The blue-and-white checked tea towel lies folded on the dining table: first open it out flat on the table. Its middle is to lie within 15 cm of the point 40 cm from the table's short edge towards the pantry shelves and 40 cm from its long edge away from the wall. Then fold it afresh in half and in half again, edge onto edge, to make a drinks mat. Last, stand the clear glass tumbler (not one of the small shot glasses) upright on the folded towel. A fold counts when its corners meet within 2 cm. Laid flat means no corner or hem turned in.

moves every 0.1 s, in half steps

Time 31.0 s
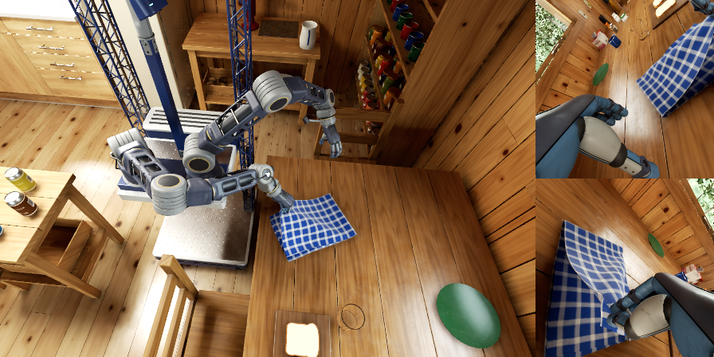C555 R520744389500600500593500463000t514529604i518539604m503538605r489538602e427677358 L566725450500600500450500587071t512504605i517423605m504419605r490420602e502637430

R510394481e484452504 Lm500505500r500505500
R510394481e486454508 Lt500496500m500505500r500503500
R512394481e487454511 Lt500497500
R512394481e490458512 Lt500497500
R510394481e492462514 Lt500497500
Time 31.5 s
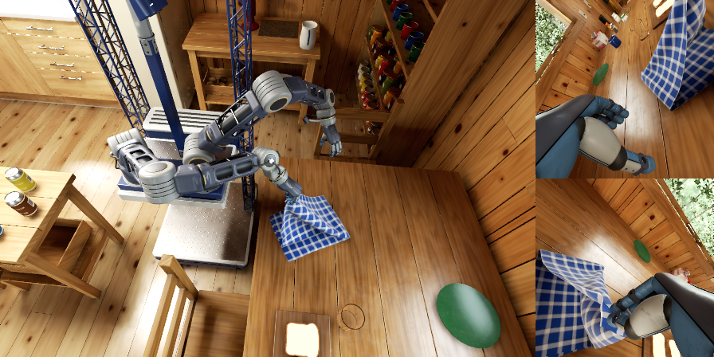C555 R524716383500600500592500462000t514529604i518539605m503538605r489538602e423664360 L566725450500600500450500587060t513498605i517425605m504425605r490424602e502637430

R510394481500502500500e496464517 Lt500499500i500502500
R510394481499502498500e498466518 Lt500491500i500507500m500503500
R506394481498502494500e496466517 Lt500498500i500502500m500501500
R502396478495502491500e486466514 Lt501490500i500505500m500503500
R497396475494502489500e483464513 Lt500503499i500496500m500498500
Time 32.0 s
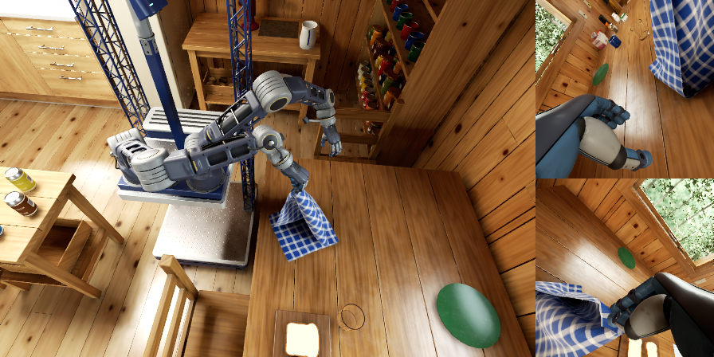C555 R526688377504600498592495460000t514529604i518539605m503538605r489538602e422655364 L566725450500600500450500587049t513491605i517430605m504428605r490425602e502637430

R495394474495502487500e480464510
R495396474494502485500e480466510
R495396474494502485500e482468513 L496500501498498501500t500503500
R493396475494502485500e485470516 L488500496493494505500
R493396475494502485500e489474517 L479498491486488509500
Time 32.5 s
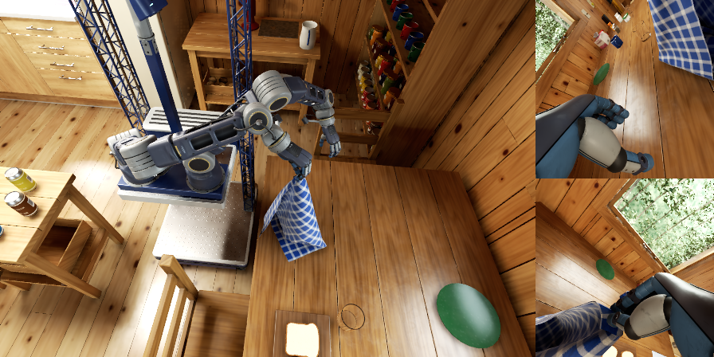C555 R525660369517598493589481459000t514529604i518539605m503538605r489538602e417646368 L565725449498600497448502585058t513496604i517426605m504425605r490425602e502637430

R495396474494502485500e494476519 L472498487478482515500
R495396474494502485500e500476523 L466500483472478517500
R495396474494502485500e504476528 L461502482470476518500
R493396475494502483500e505476530 L461502481471476519500
R492396478492504478500e496478523 L461502481471478519500
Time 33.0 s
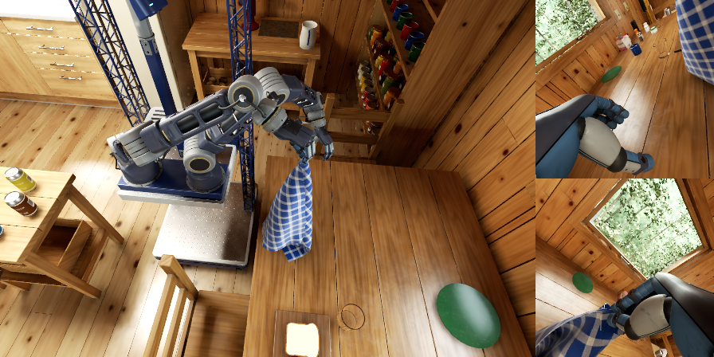C555 R524632361531594488585467459000t514529604i518539604m503538605r489538602e417639375 L555725443485594470430511570058t513496604i517426605m504425605r490425602e501636433

R489396476487504471500 L461504481471478519500
R487398477485504465500 L461506481471476519500
R486400475483504461500 L460508479471476519500
R486398475483506460500e471484496 L459508475470476518500
R485400478483506460500e478488498 L458512473470476518500
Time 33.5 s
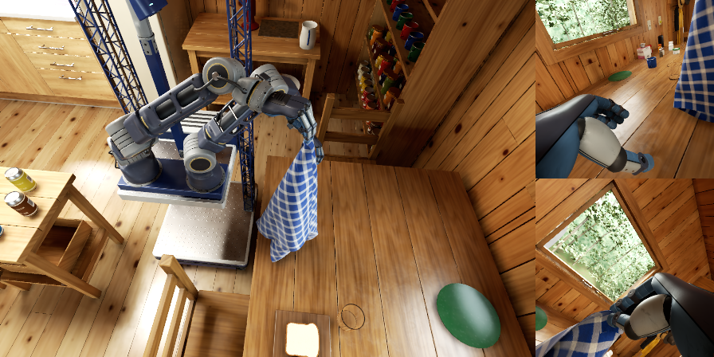C555 R522604354559576473566435463000t514529604i518539604m503538605r489538602e411634376 L544727436479579442414513549058t513496604i517426605m504425605r490425602e499636436

R486402480483504461500 L455514470471478519500
R488408479484504463500 L452518469471478519500
R492430484487504471500 L452520469473476519500
R494454489491502482500 L453520466473476519500e515516501
R496476495495500491500 L452520464471476519500e526524495
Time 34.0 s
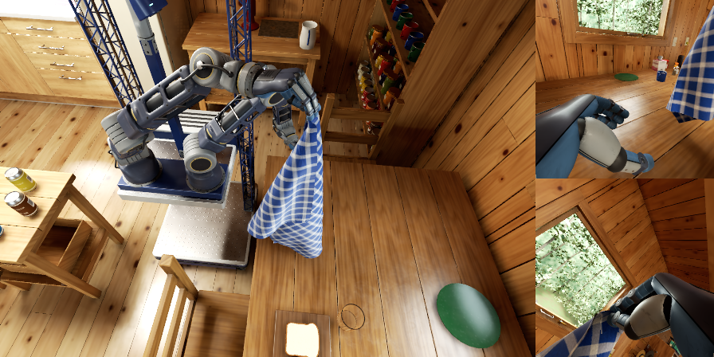C555 R520585349575555463547417470000t513529604i518539604m503537605r489538602e408631378 L532732426482557420404507526058t513496604i517426605m504425605r490425602e501638438

R498492501499500496500 L453520466472478517500e524526502
L462516474477482513500
R497498503 L474512482485488510500
L486506492
hold
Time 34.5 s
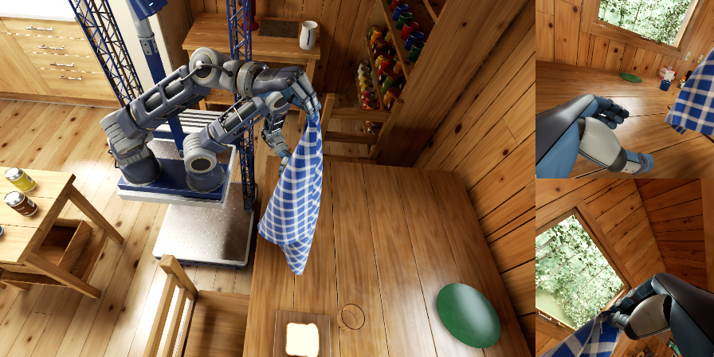C555 R520585349575555463546417470000t513529604i518539604m503537605r489538602e408631378 L525735420487543410401500514058t513496604i517426605m504425605r490425602e505642439

L499498503498500501500
hold
hold
hold
hold
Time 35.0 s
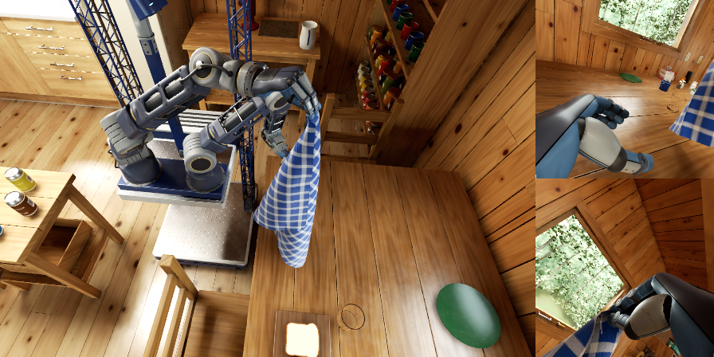C555 R520585349575555463546417470000t513529604i518539604m503537605r489538602e408631378 L525735420487542410401500514058t513496604i517426605m504425605r490425602e505643439

hold
R500498504
hold
hold
R497498503
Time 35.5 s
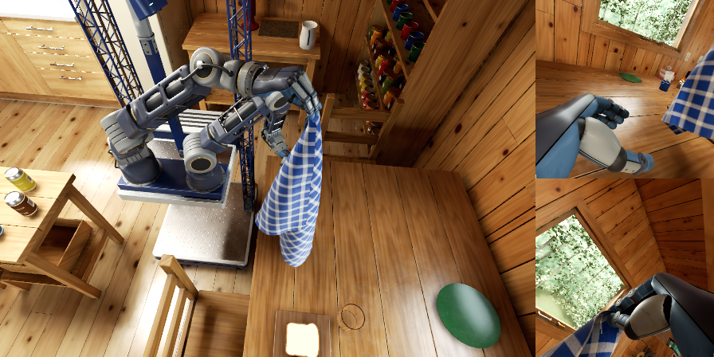C555 R520585349575555463546417470000t513529604i518539604m503537605r489538602e408631378 L525735420487542410401500514058t513496604i517426605m504425605r490425602e505642439

hold
hold
hold
hold
hold
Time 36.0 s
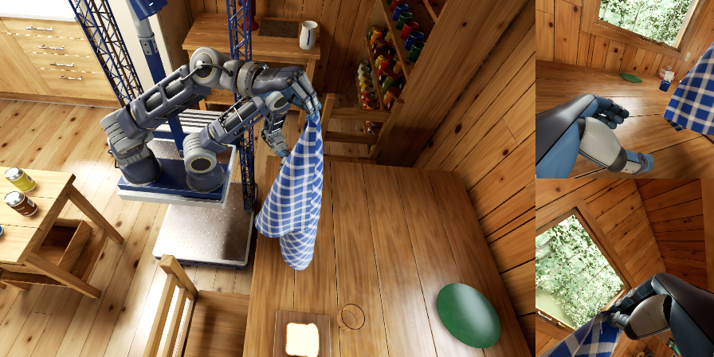C555 R520585349575555463546417470000t513529604i518539604m503537605r489538602e408631378 L525735420487542410401500514058t513496604i517426605m504425605r490425602e505642439

hold
hold
hold
hold
hold
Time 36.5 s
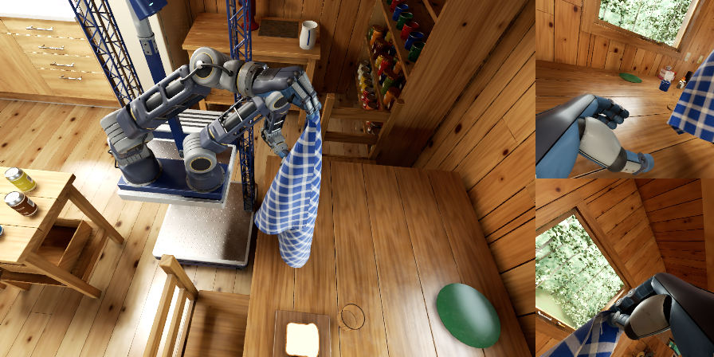C555 R520585349575555463546417470000t513529604i518539604m503537605r489538602e408631378 L525735420487542410401500514058t513496604i517426605m504425605r490425602e505642439

hold
hold
hold
hold
hold
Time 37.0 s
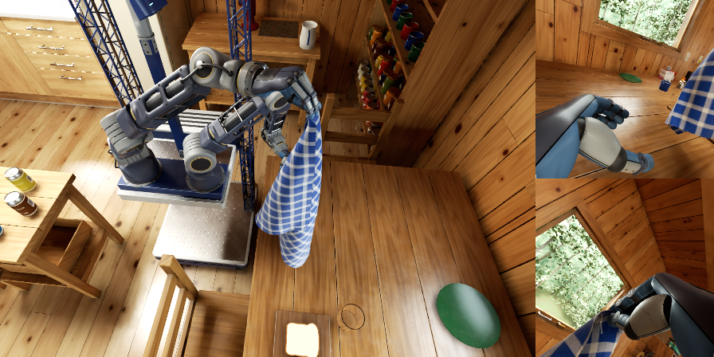C555 R520585349575555463546417470000t513529604i518539604m503537605r489538602e408631378 L525735420487542410401500514058t513496604i517426605m504425605r490425602e505642439

hold
hold
hold
hold
hold
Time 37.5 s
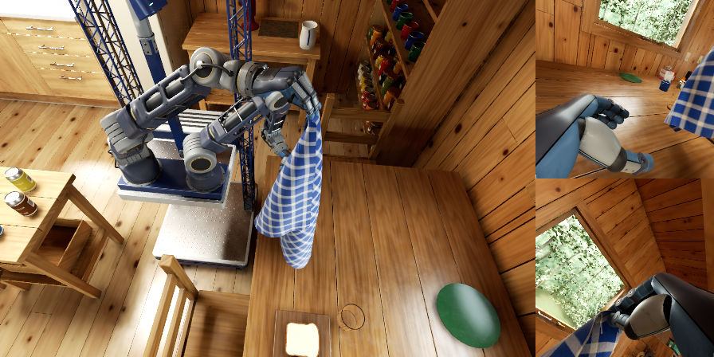C555 R520585349575555463546417470000t513529604i518539604m503537605r489538602e408631378 L525735420487542410401500514058t513496604i517426605m504425605r490425602e505642439

hold
hold
hold
hold
hold
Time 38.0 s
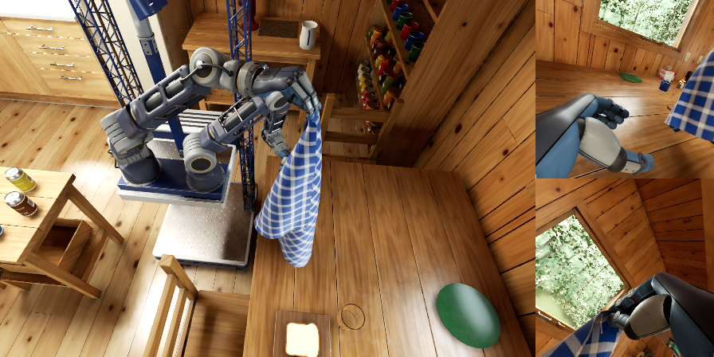C555 R520585349575555463546417470000t513529604i518539604m503537605r489538602e408631378 L525735420487542410401500514058t513496604i517426605m504425605r490425602e505642439

hold
hold
hold
hold
hold
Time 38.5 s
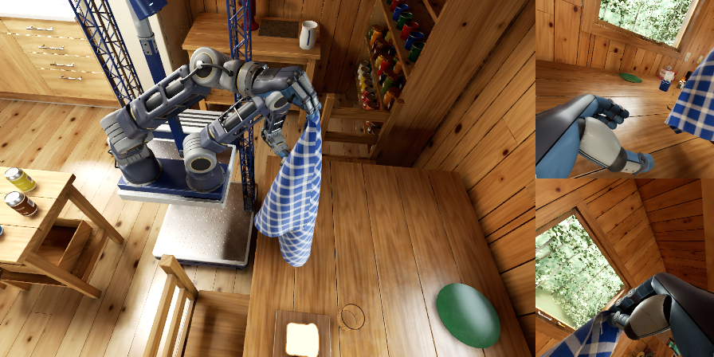C555 R520585349575555463546417470000t513529604i518539604m503537605r489538602e408631378 L525735420487542410401500514058t513496604i517426605m504425605r490425602e505642439

hold
hold
hold
hold
hold
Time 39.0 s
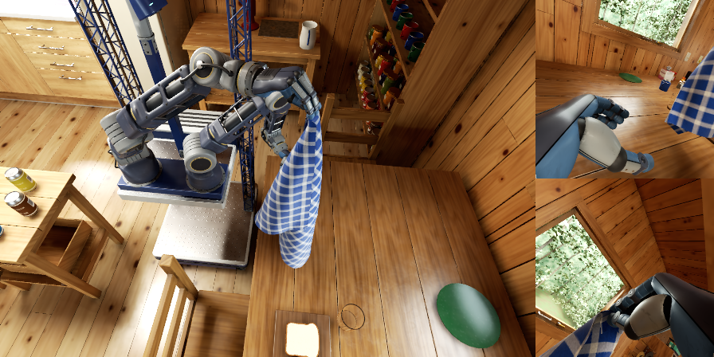C555 R520585349575555463546417470000t513529604i518539604m503537605r489538602e408631378 L525735420487542410401500514058t513496604i517426605m504425605r490425602e505642439

hold
hold
hold
hold
hold
